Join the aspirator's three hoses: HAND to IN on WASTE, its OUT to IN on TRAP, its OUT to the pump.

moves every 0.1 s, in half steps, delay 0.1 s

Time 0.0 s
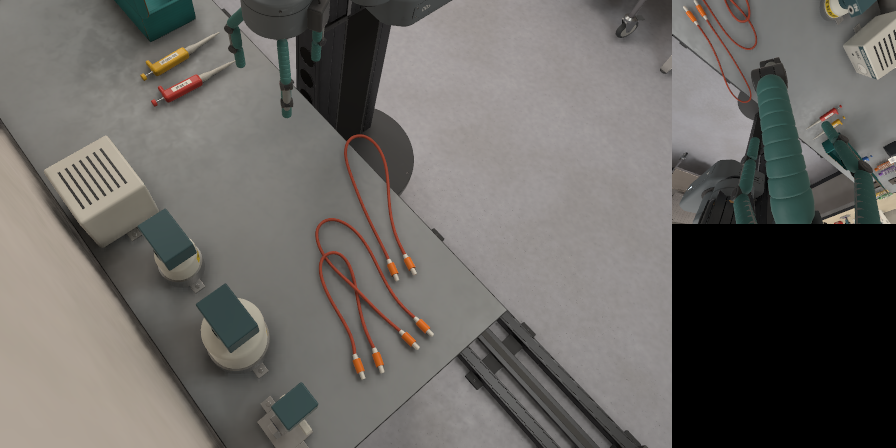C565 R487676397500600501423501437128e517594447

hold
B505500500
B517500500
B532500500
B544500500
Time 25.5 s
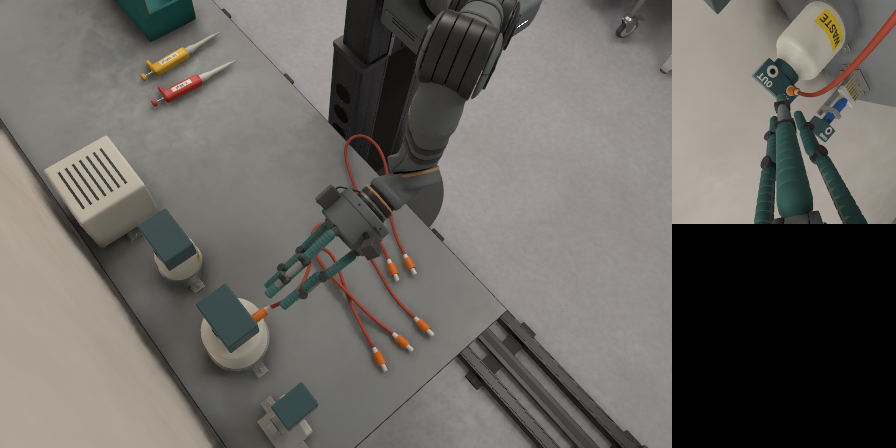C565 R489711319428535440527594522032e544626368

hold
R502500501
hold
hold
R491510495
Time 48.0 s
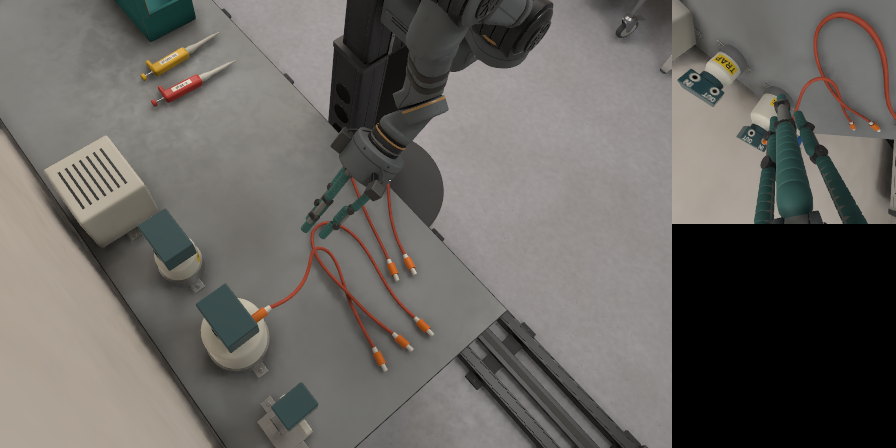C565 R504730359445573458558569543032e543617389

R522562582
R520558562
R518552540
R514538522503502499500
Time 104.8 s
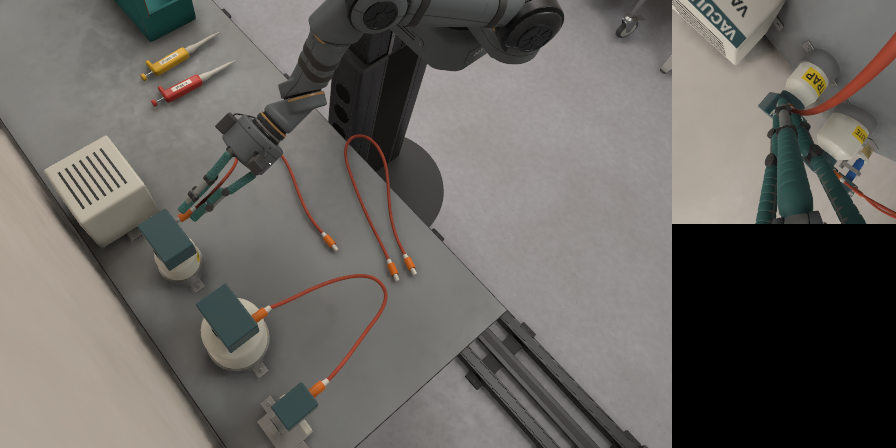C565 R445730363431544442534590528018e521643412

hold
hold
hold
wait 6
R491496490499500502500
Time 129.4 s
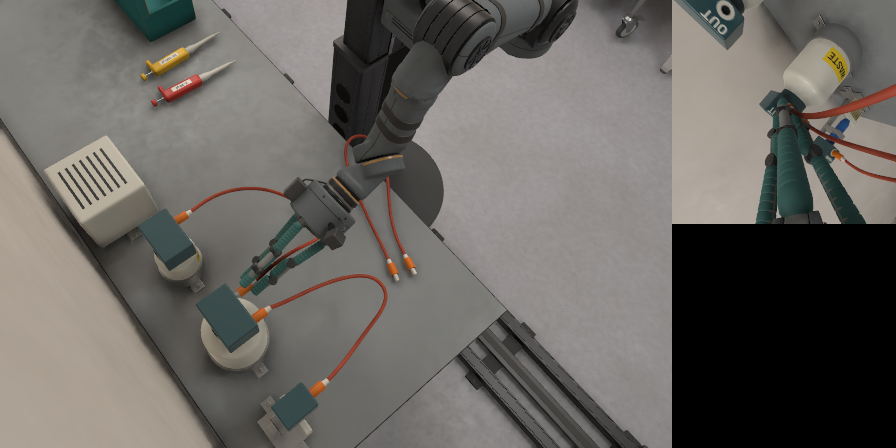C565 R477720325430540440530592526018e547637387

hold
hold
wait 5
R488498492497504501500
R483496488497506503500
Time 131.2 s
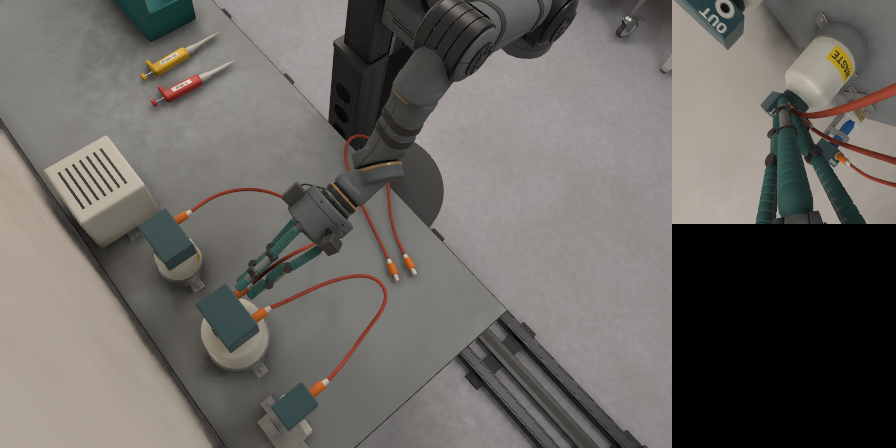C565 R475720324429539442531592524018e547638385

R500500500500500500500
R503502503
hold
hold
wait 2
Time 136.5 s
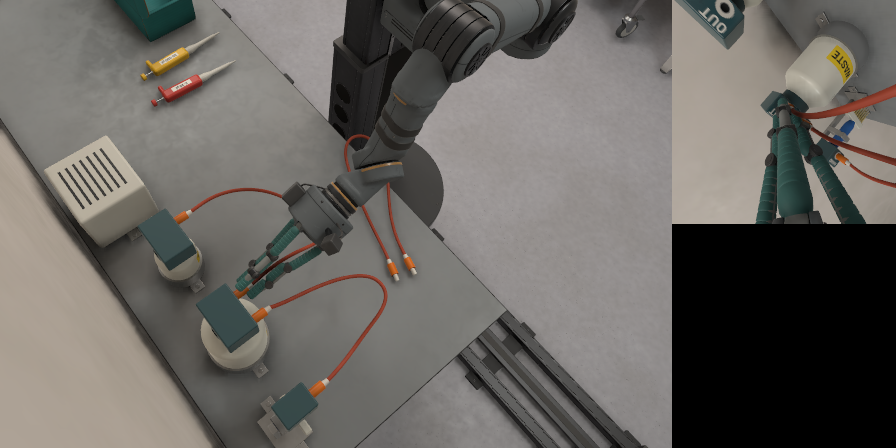C565 R475720324428539442530592524018e547638385

R512484508
R527472520
R548468538502492501500
R563472550501480503500
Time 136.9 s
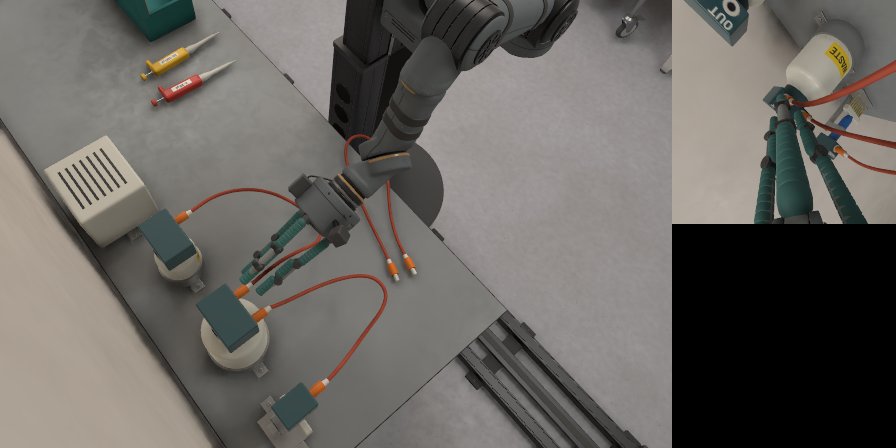C565 R480716327429539441531592525032e550634387

R564484552499472502500
R559498549500466500500
R555508543500464500500
R554514538500464500500
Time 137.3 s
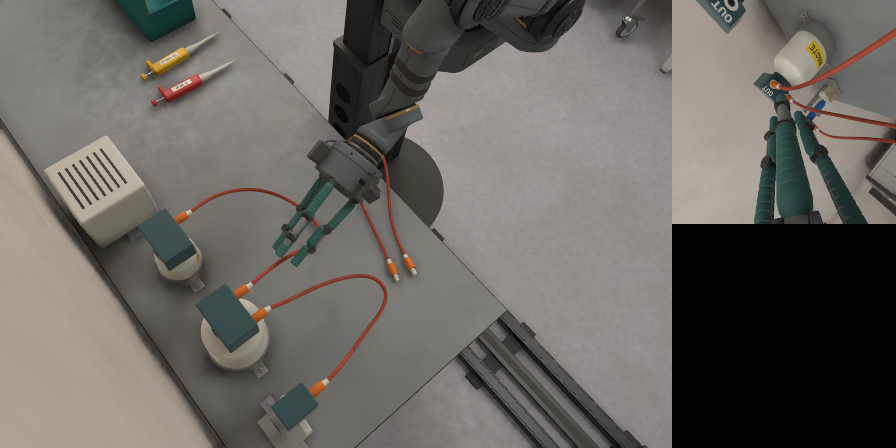C565 R493713338443539428524592531032e550627400

R551518537500462500500
R547520536498462499500
R543524534498462499500
R540528531500462500500
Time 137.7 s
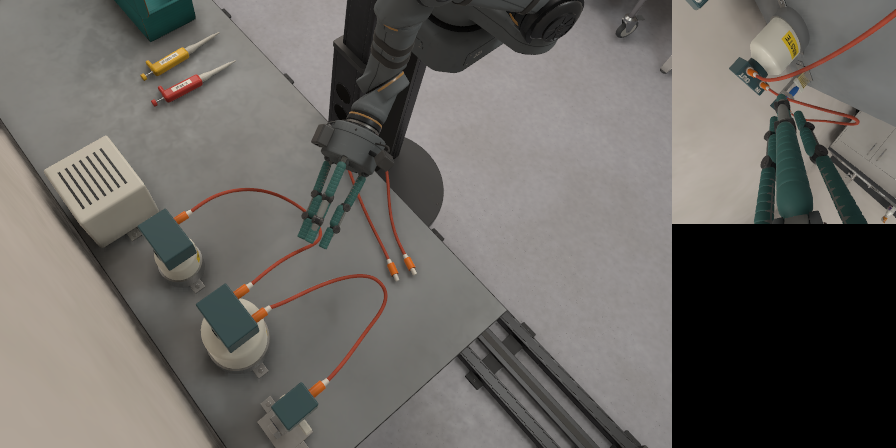C565 R504716346464538415515593535032e541629411

R540532531500462500500
R539532529500464500500
R537536528500462500500
R535538527500462500500
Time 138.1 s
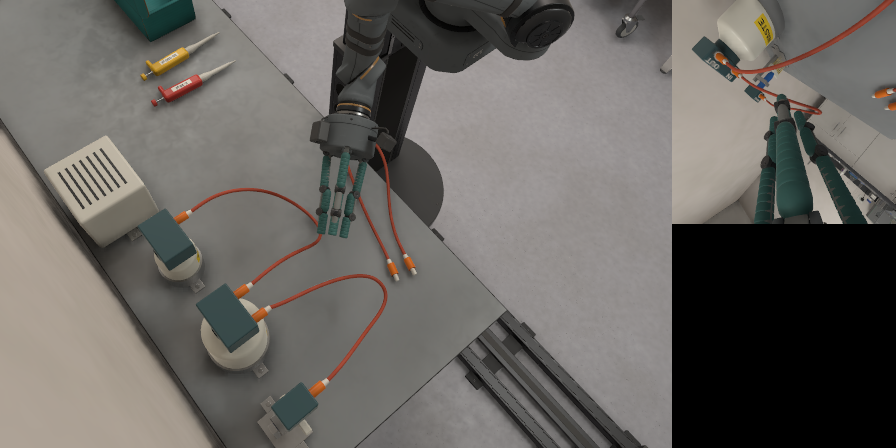C565 R513722352489537408504593537032e530635420

R531542526500464500500
R533544527500464500500
R535546527501462498500
R535548527501464498500
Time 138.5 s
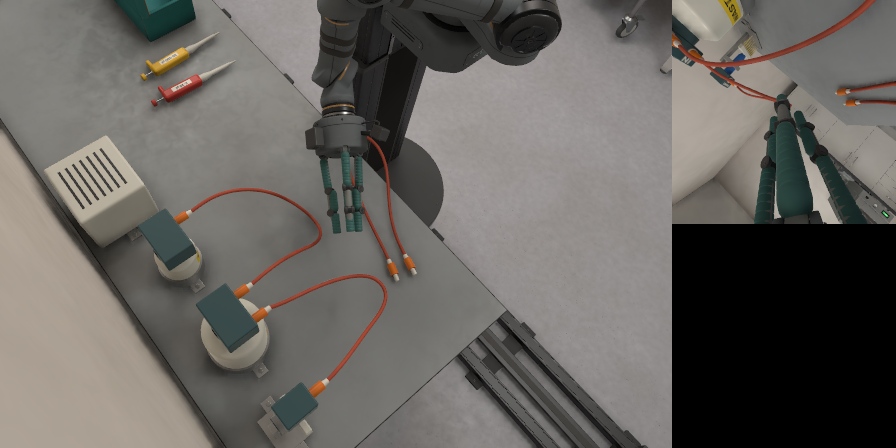C565 R521731358515536408494593536032e520644426

R535552527500464500500
R540554525500464500500
R548562521500466500500
R550568514502470501500
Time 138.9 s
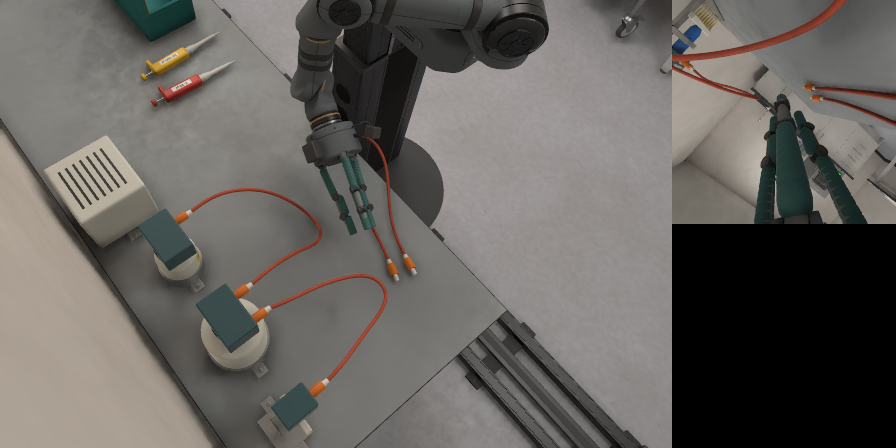C565 R529743364539535415485594532032e512657427

R544558496502482501500
R533542480
R523528478
R512516485
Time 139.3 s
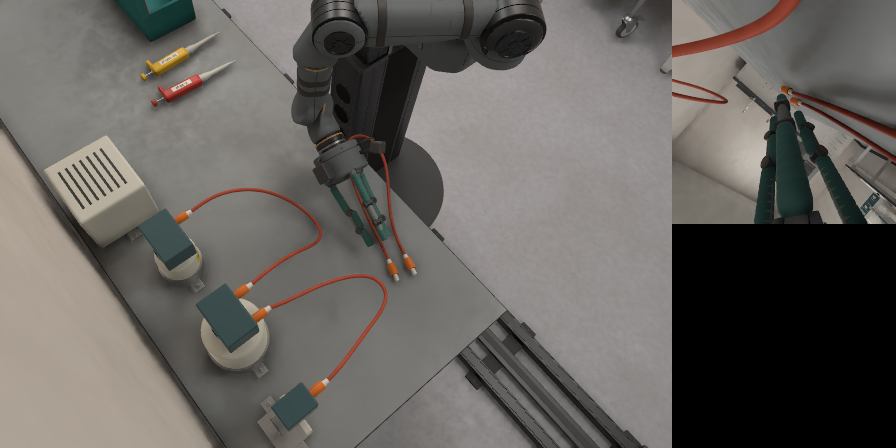C565 R538754362549535420482594530032e510669422

R505506491e513504492
Re511502498
hold
hold
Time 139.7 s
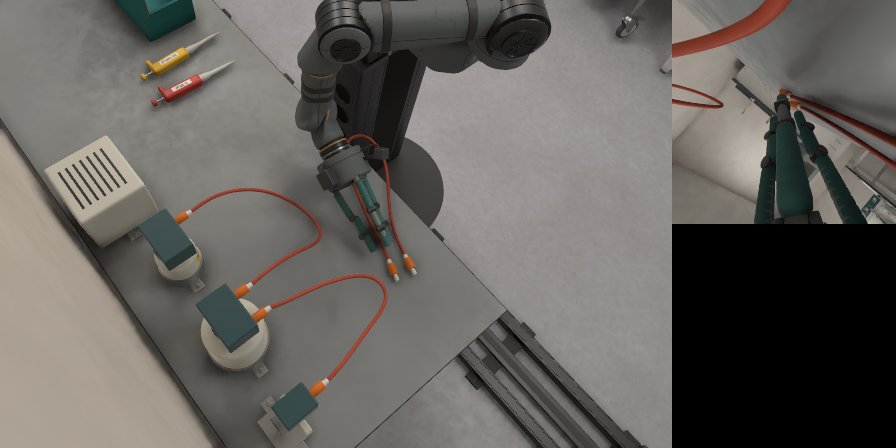C565 R539755361549536420481593530032e512671420

R505504485
R515510469498500499500
R523518459499498497500
R524522457499498497496
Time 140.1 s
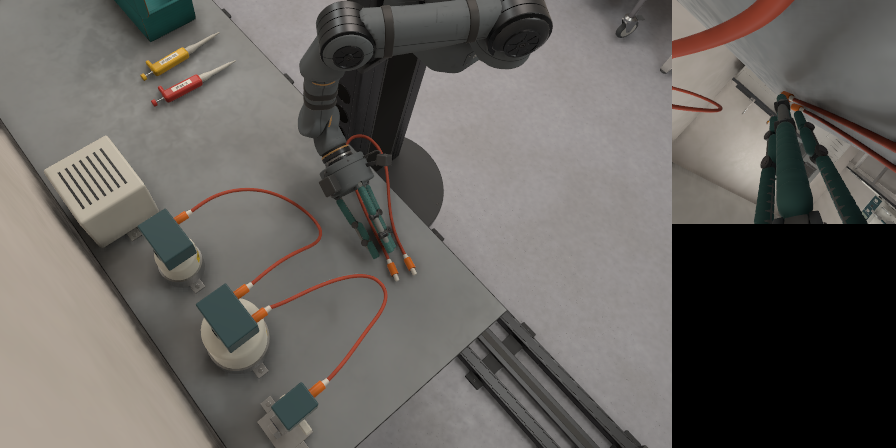C565 R541757356549535420482594530032e513672418

R516520467
R510518482
hold
R501506498
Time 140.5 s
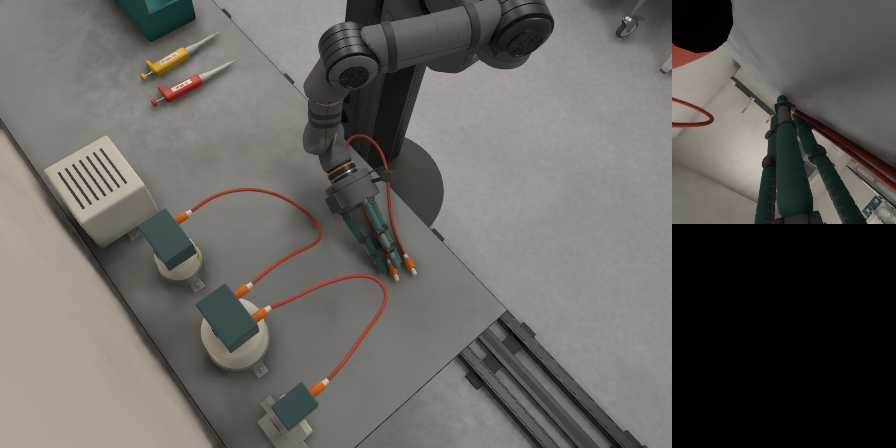C565 R544760351550534420482594529028e515677411

R499506497502502501472
hold
R499506497
R499504497
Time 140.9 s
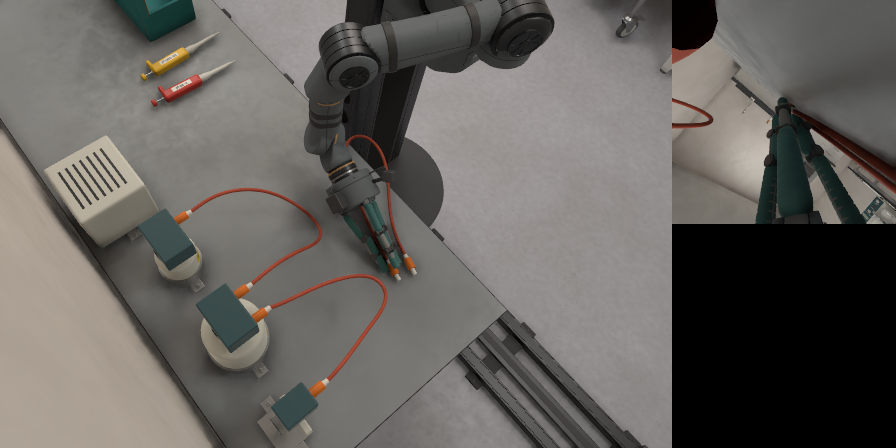C565 R545761351550534420483594529021e515677411

hold
hold
hold
hold
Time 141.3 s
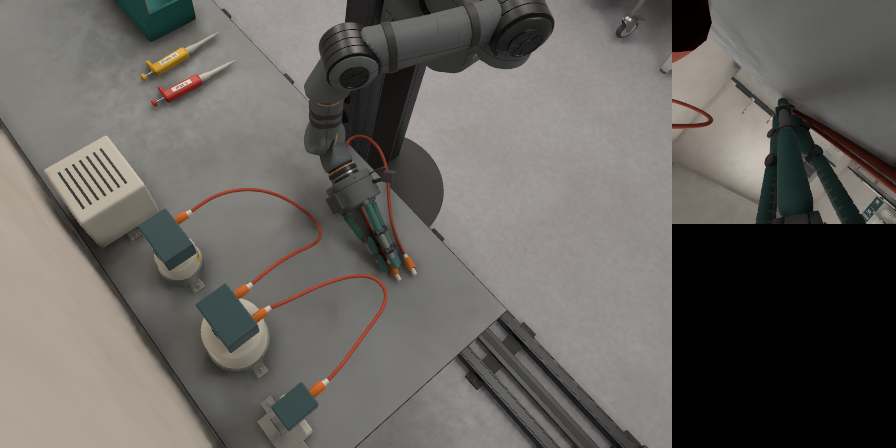C565 R545761351550534420483594529019e515677411

hold
hold
hold
hold
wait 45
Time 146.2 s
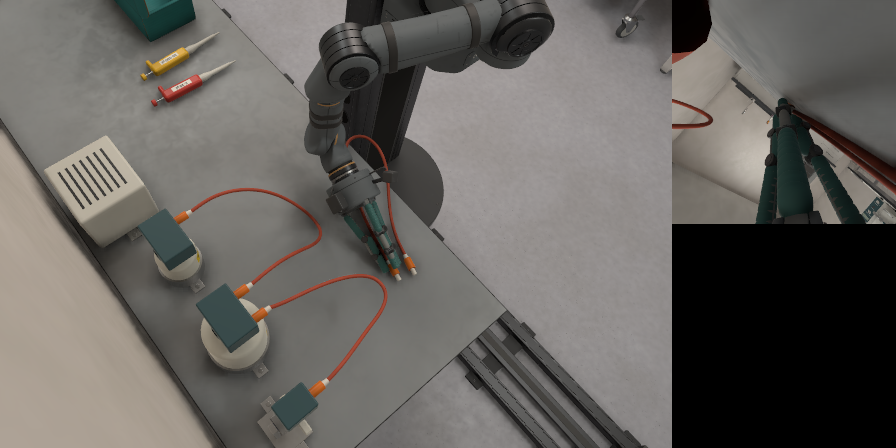C565 R545761351550534420483594529019e515677411

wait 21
R498480499
R498452499
R497420503
R493402508
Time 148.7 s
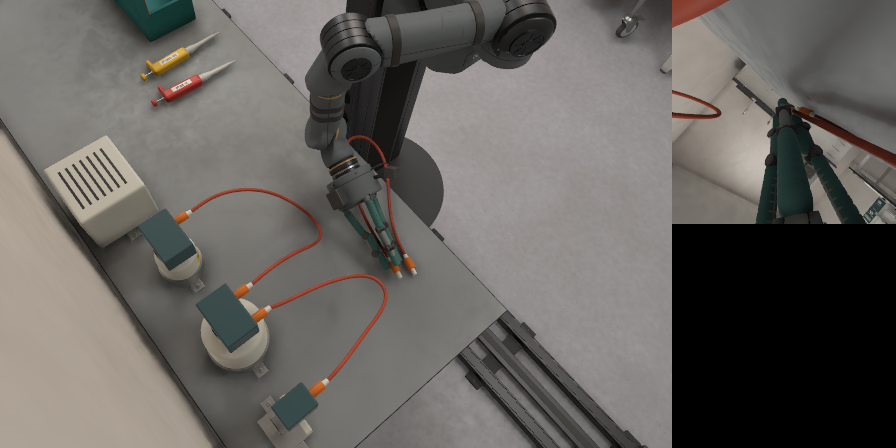C565 R544754350549535420482594530019e515671411

R476402519e507414522
R455414533e501428534
R437434548
R422452557
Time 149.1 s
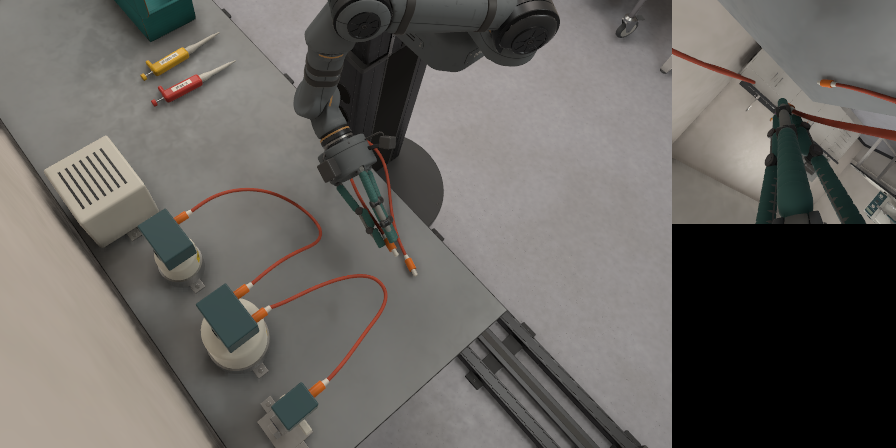C565 R537734356549535420482594530019e517652416

R415468561
R412474562
R414478563
R416478564e461504544
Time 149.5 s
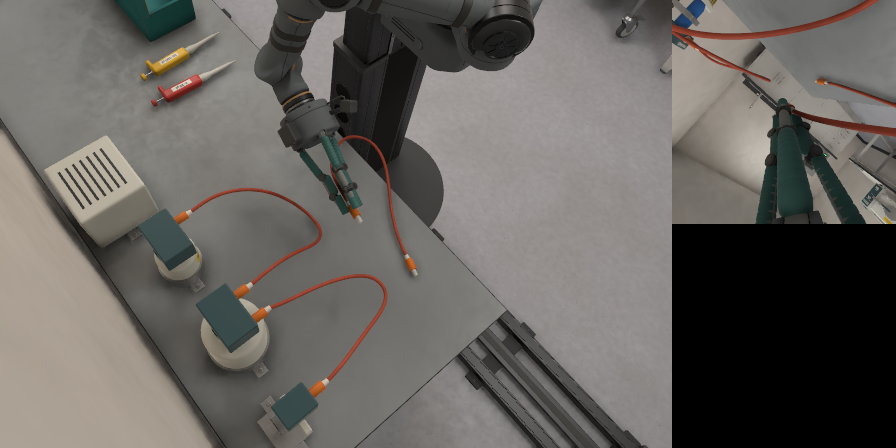C565 R519727369549534420482594529019e507647426

R414476563500500500500
R417476562
R412478562
R413478560
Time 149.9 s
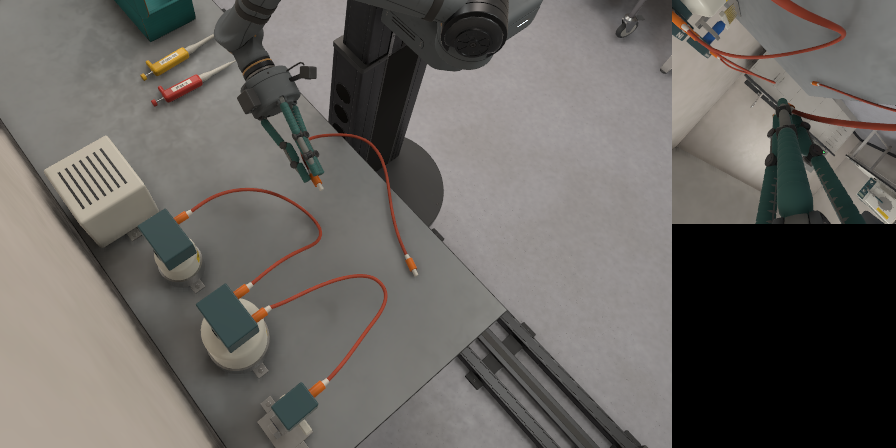C565 R500721383550535420482594530019e497647435

R415476561e452510540
R415476561500502500500
R423480556501510498500
R428484549502520494500
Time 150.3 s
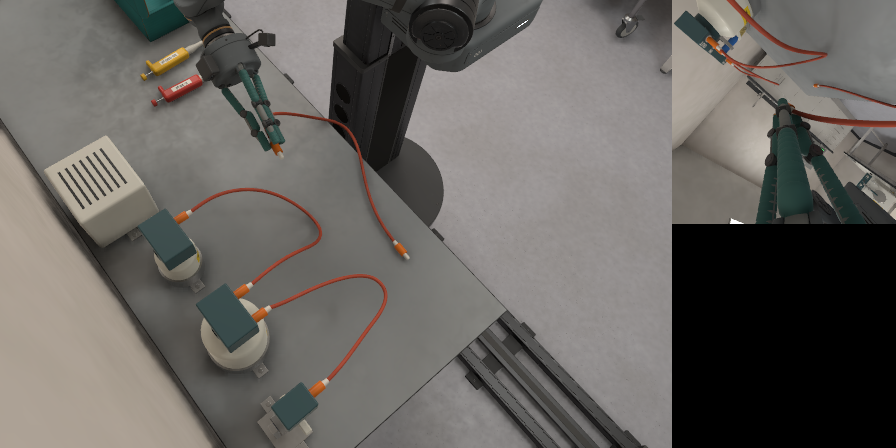C565 R481716396549535420483594530019e486649444

R439492540503528492500
R449500531503532491500
R454508522504536489500
R457514519504536489500
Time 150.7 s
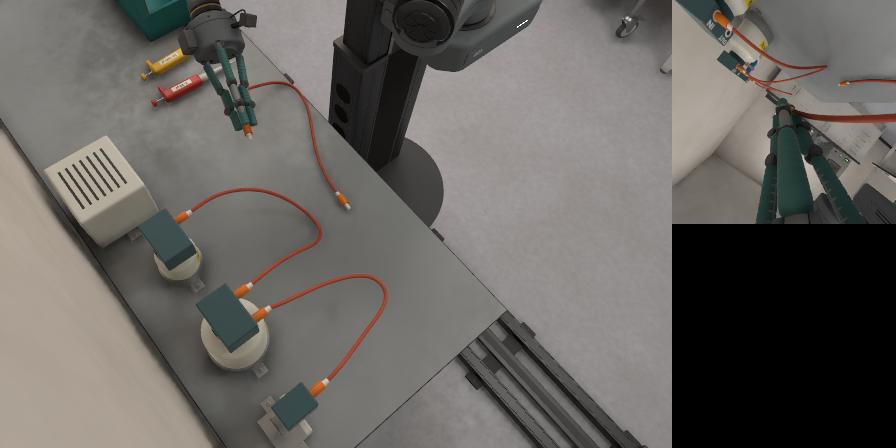C565 R467715404533534412496594535018e482648454

R461518514502536488500e501490532
R464522511502536488500
R465526509502536488500
R469528504501536490500
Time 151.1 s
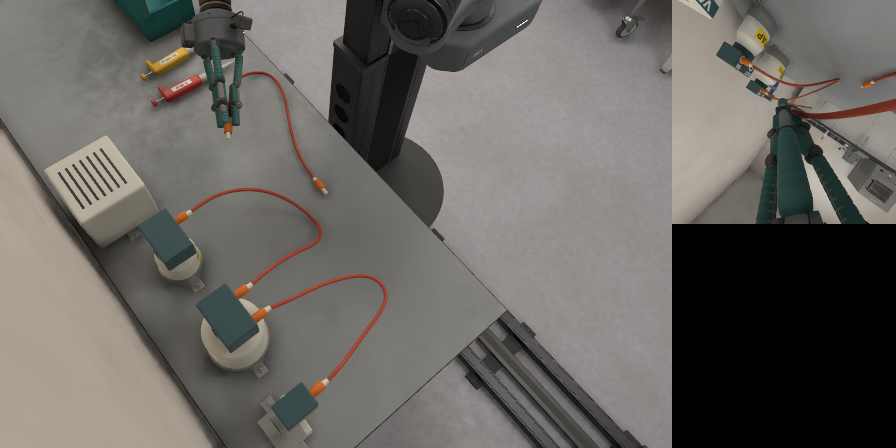C565 R459720407511533406515593534018e483648461

R474530501500536489500
R474532501498536489500
R474534501498536489500
R475534500498536489500
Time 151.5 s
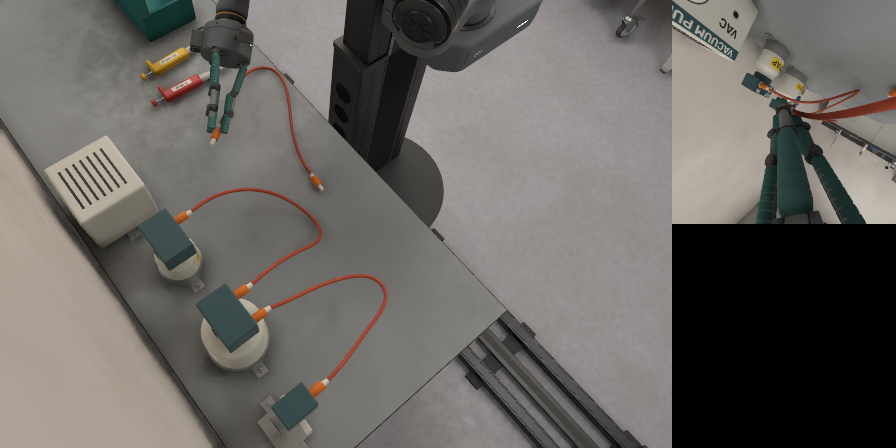C565 R453727407488532406532591527018e486651463

R475534498498536489500
R473534497496534488500
R471536498496534488500
R471540498495536490500
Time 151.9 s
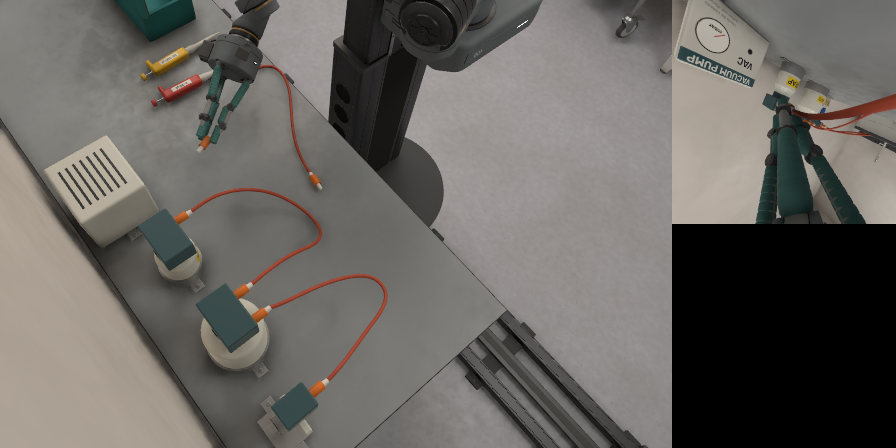C565 R447734407466531411545588514018e489654463

R469542498493536491500
R466546494493534491500
R449558488494526494500
R438562482497514497500
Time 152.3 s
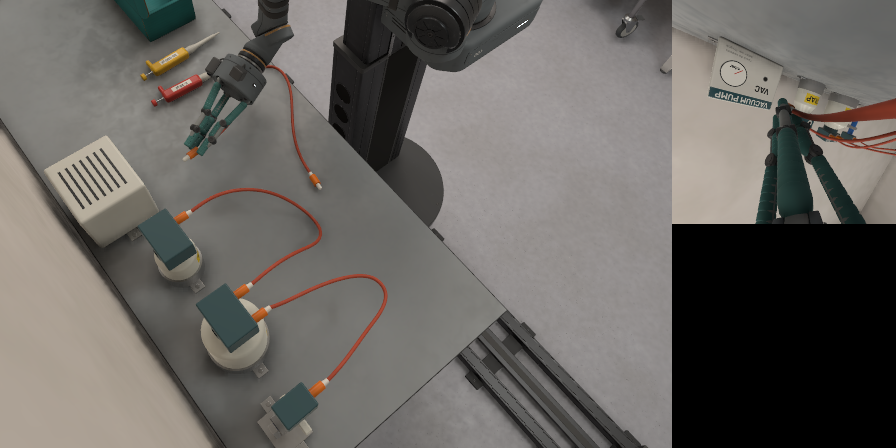C565 R440744406447530421553585497018e490662460

R438546476
R448524473
R466508477502502501500
R478500484e504504478
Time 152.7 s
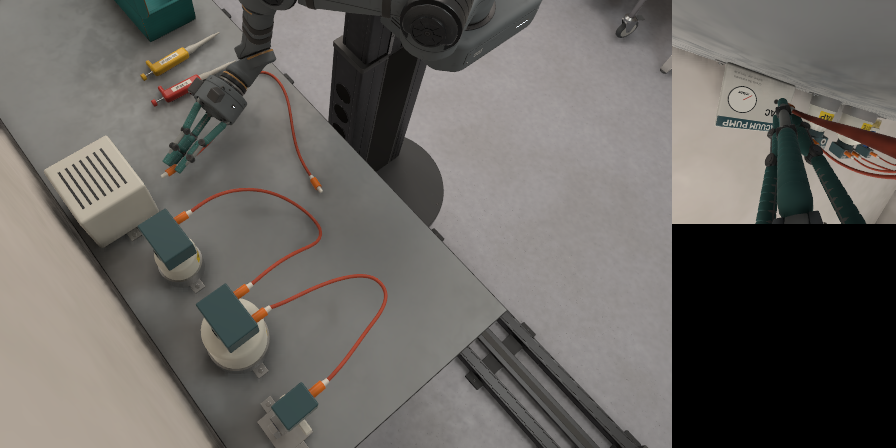C565 R428753401444530422554584494018e484674453

R489498490500502500500
hold
hold
hold
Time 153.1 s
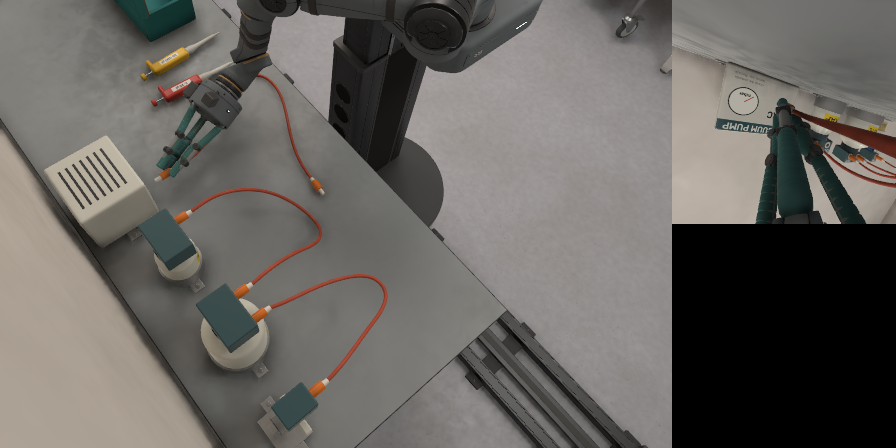C565 R426753399443530423554584493018e485674450

hold
hold
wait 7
R493494483503502499500
R484490467503504499500
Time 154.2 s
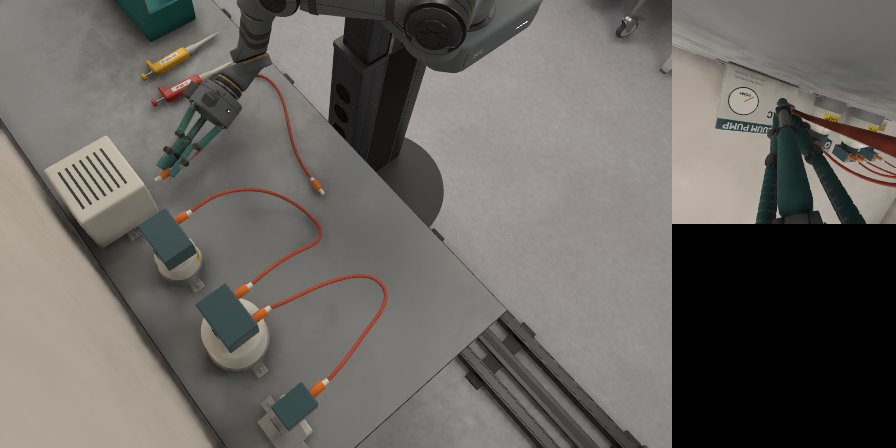C565 R425753399443530423554584493018e485674450

R483492469
R485498482
R486500493
R489500494
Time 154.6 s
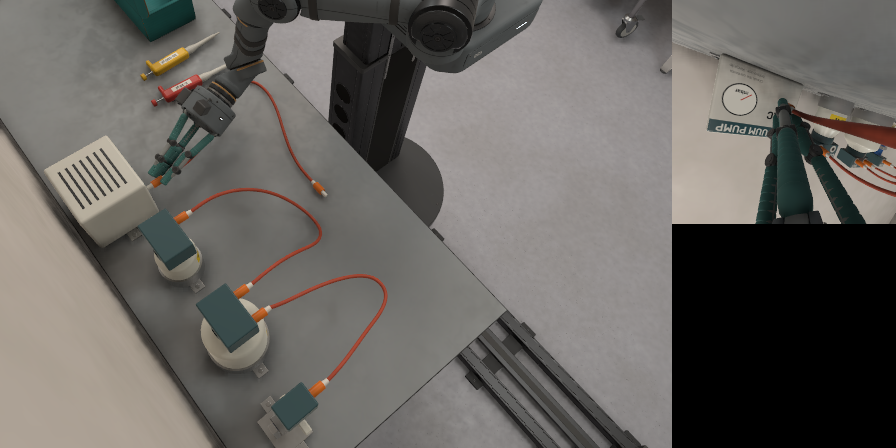C565 R422752393443531424554584494018e484673444

R490500492
R492498493
R494498494
hold
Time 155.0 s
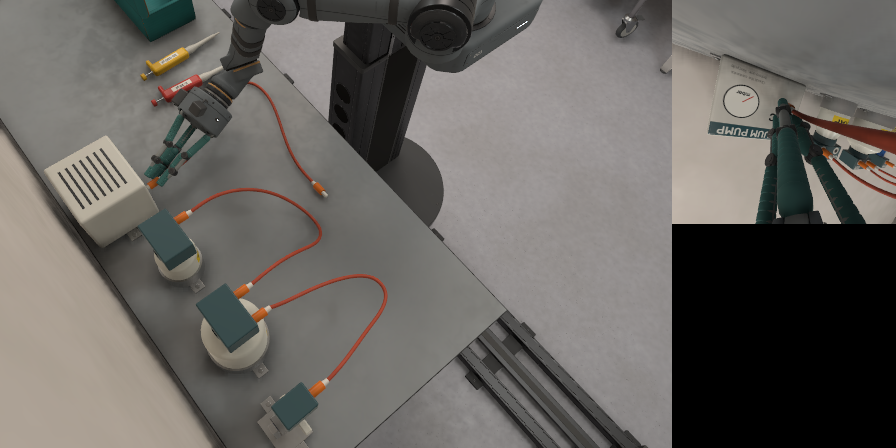C565 R421752392443532425555584494018e484673444

hold
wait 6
R491500488499504504500
R487502483499508508500
R482500479500508506500
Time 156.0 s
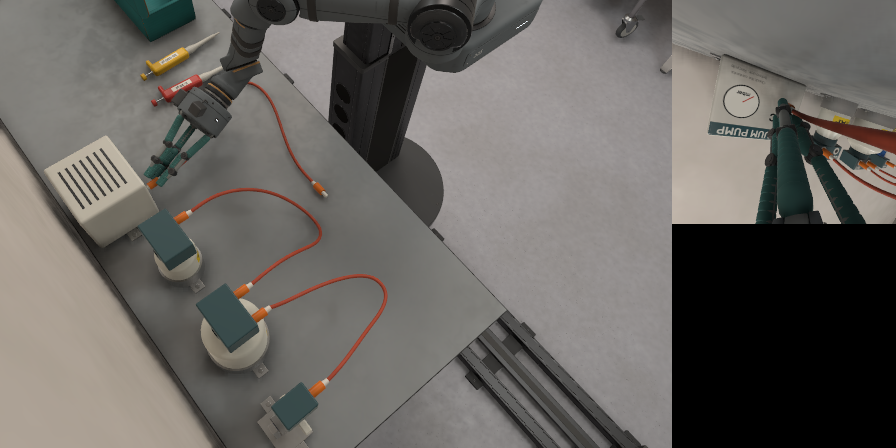C565 R420752392442532425554584493018e484673443

R480498478501504504500
R474498476501502504500
R471498473
R473498474
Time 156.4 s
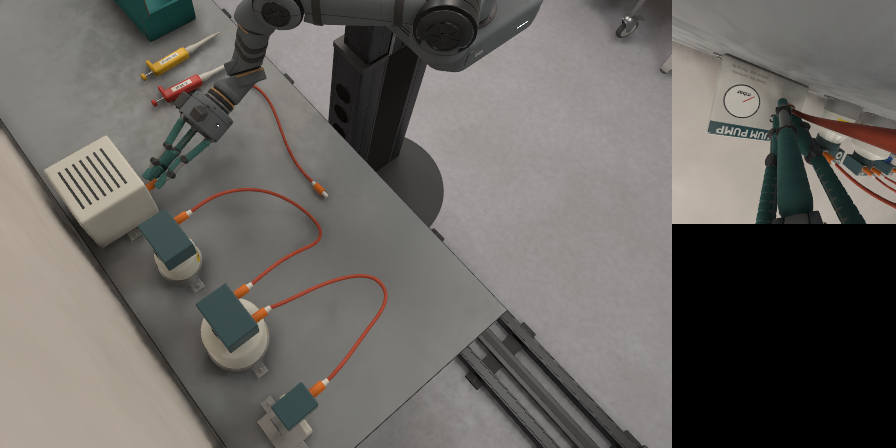C565 R419752391438531428552585492018e485674441

R476498477
hold
hold
hold
R488498487499500504500
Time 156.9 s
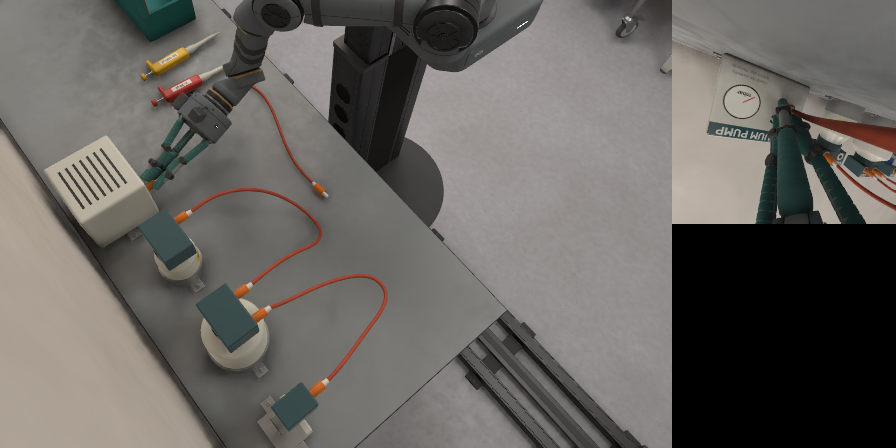C565 R419752391438531428552585492018e485674440

R497500497499500502500
R501500503
R505500504500500500500
hold
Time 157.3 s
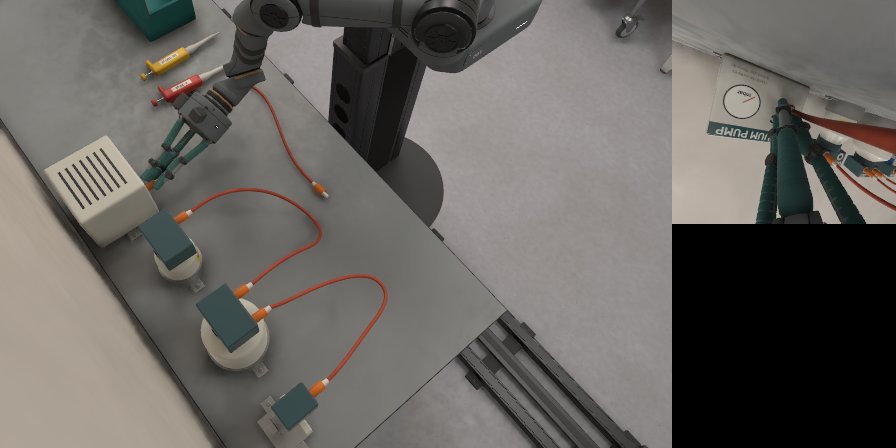C565 R419752391438531428552585492018e485674440

R504500506
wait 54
R503500503500500500514
R503496503
R513482511
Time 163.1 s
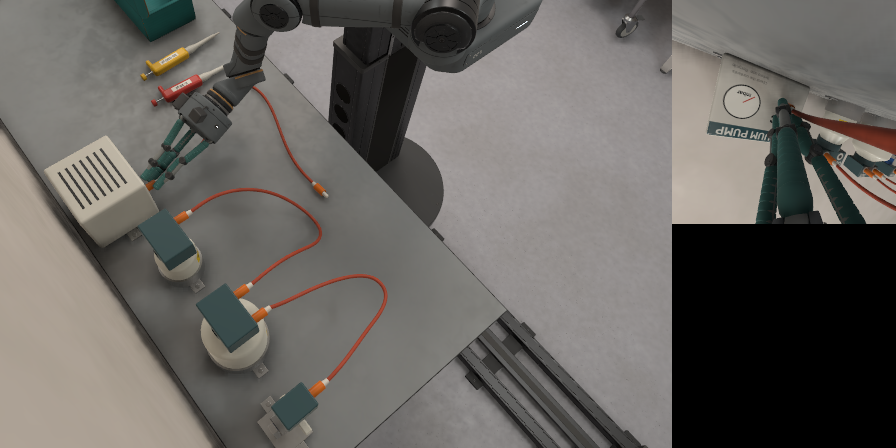C565 R419752391438531428552585492022e485674440

R522464521502498501500
R529446532504488501500
R530434540503478503500
R527440543504470506500
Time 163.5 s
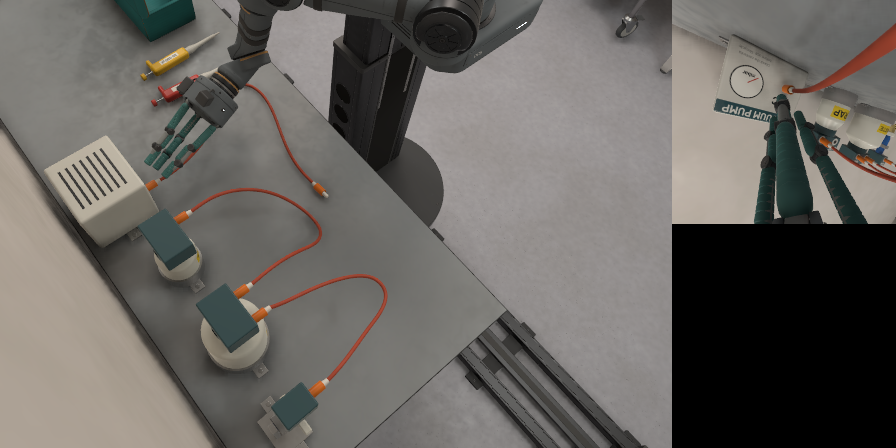C565 R424743396442532425551586496032e486666445

R532456537506464506500e495470551
R543478528506462506500
R555498519506462508500
R555510511506462508500
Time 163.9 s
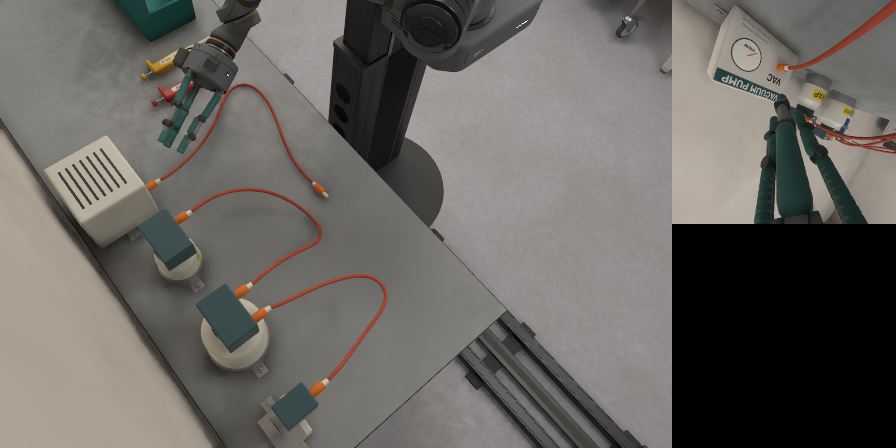C565 R432735403461532414546588512032e485658456

R552512508506462508500
R553514506504462508500
R551516505503464510500
R549516505503464510500
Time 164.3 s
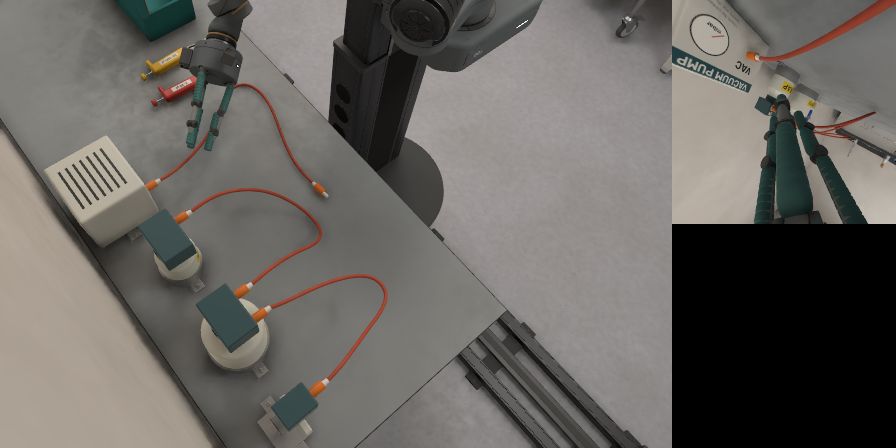C565 R444738405484533407534590527032e482661462

R547516504501464509500
R547516504501464509500
R547516504501464509500
R549516505501464509500e491522495
